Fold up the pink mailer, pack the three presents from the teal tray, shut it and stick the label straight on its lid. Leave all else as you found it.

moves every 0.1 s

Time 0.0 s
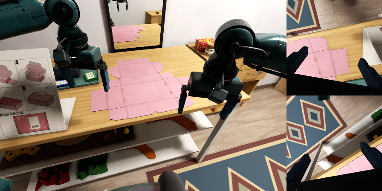C542 R539579316500600500402500517110e605537282 L451569335499600499401499517110e388525298 E510542

hold
R500497500 L500497500
R500491500e500491500 L500491500e500491500
R500482500e500482500 L500483500e500482500
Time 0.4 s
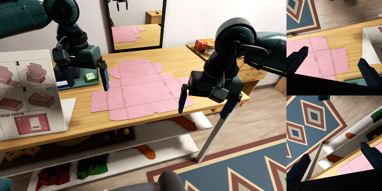C542 R539578316500600500402500517110e605538282 L451569335499600499401499517110e388526298 E510542

R500477500e500477500 L500477500e500478500
R500475500e500477500 L500475500e501478500
R500479500e500481500 L500479500e500480500
R500480500e500481500 L500480500e500480500
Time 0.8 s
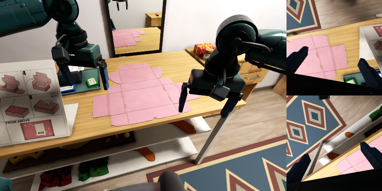C542 R539577316500600500402500517110e605537282 L451568335499600499401499517110e388525298 E510542

R500481500e500481500 L500481500e500481500
R500486500e500483500 L500486500e500483500
Re501491500 L500494500e499490500
hold
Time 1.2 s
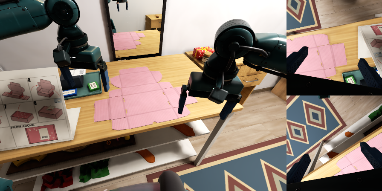C542 R539579316500600499402500517110e605537282 L451570335499600499401499517110e388525298 E510542

hold
hold
hold
hold
B501497504
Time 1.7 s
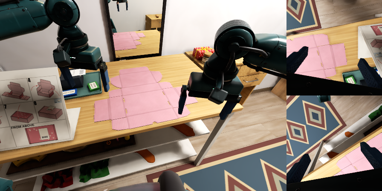C542 R539579316500600500402500517110e605537282 L451569335499600499401499517110e388525298 E510542

B502493510
B504489517
B506484523
B508480529
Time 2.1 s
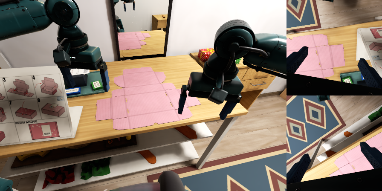C542 R539579316500600500402500517110e604537281 L451569335499600499401500517110e388525299 E510542

B509476535
B510473540
B511471544
B513468548
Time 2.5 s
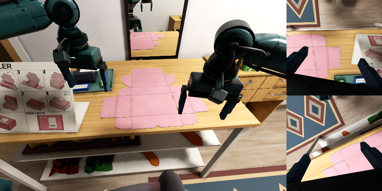C542 R539579316500600500402500517110e604537280 L451569335499600499401500517110e387525300 E510542

B514467550
B514465553
B514464554
B515463554
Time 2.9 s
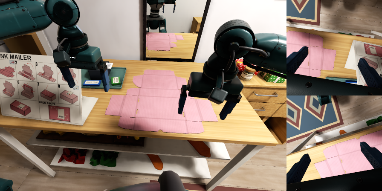C542 R539579316500600500402500517110e604537280 L451569335499600499401500517110e387525300 E510542

B515464554
B514465553
B513466551
B513468549
